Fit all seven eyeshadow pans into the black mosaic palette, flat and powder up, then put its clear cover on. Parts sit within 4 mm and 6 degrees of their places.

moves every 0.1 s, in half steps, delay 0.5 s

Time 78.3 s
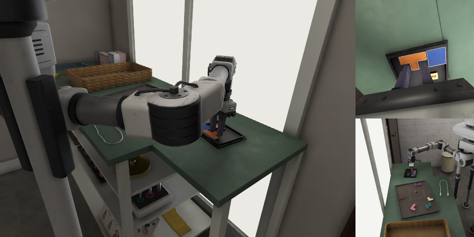C525 R537596424500600500450500587030e499542342

R500482500
R496460501
R479440516500498500500
R458434531500496500528
R432446548500492500500
R416464558500490500500
R407482565500488500500
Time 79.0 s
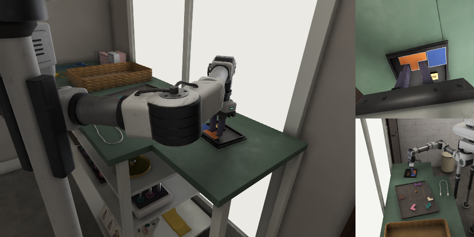C525 R537595424500600500450500587027e499541342

R405492569501488501500
R404500568500486503500
R404500568499486501500
R404500568500486500500
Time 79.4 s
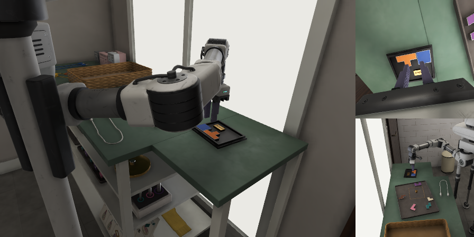C525 R529583429501600500448500585030e499535344

R404500568500488500500
R404500568501488501500
R404500568501486501500
R404500568501486501500
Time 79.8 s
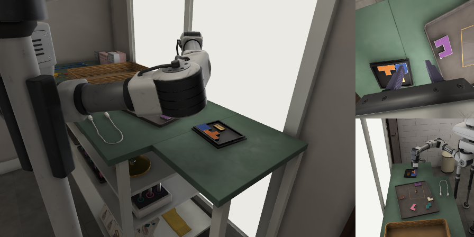C525 R507580445500600500439500579055e502532357

R404500568500486500500
R405500569500488500500
R405502569500488500500
R405506566501488501500
